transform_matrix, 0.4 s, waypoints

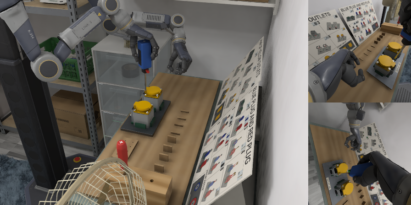R 433 83 264, 13 -16 -98, 77 64 0, 38, tips 16 20 125, 20 72 125, 3 74 126, -13 75 122, -28 67 109. L 522 207 143, -27 -42 -87, -84 54 0, 6, tips 18 -32 107, 18 -62 108, 6 -44 74, -10 -40 66, -22 -39 59. Base. Camera 817 -887 743, -28 78 -55, 95 33 -1
right matrix: -0.622 0.772 0.133 0.433 0.755 0.636 -0.163 0.083 -0.211 -0.001 -0.978 0.264; gripper: 0.038; thumb: 0.016 0.020 0.125; index: 0.020 0.072 0.125; middle: 0.003 0.074 0.126; ring: -0.013 0.075 0.122; little: -0.028 0.067 0.109
left matrix: -0.467 -0.841 -0.272 0.522 -0.729 0.541 -0.420 0.207 0.501 0.002 -0.866 0.143; gripper: 0.006; thumb: 0.018 -0.032 0.107; index: 0.018 -0.062 0.108; middle: 0.006 -0.044 0.074; ring: -0.010 -0.040 0.066; little: -0.022 -0.039 0.059
base: 0.000 0.000 0.000

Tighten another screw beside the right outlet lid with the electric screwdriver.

right matrix: -0.434 0.897 0.091 0.435 0.876 0.443 -0.189 0.101 -0.210 -0.003 -0.978 0.298; gripper: 0.023; thumb: 0.014 0.042 0.120; index: 0.020 0.062 0.123; middle: 0.003 0.066 0.124; ring: -0.012 0.071 0.121
left matrix: -0.467 -0.841 -0.272 0.522 -0.729 0.541 -0.420 0.207 0.500 0.002 -0.866 0.143
